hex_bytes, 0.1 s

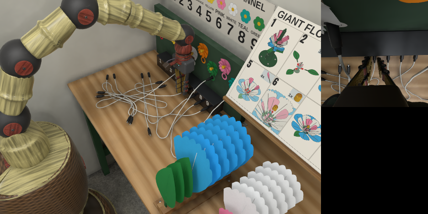R 68 880 988, 0 100 0, 56 0 -83, 17. Camera 919, -3 71 71, 100 4 0

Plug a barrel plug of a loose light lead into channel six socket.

80B80380C800800800D07
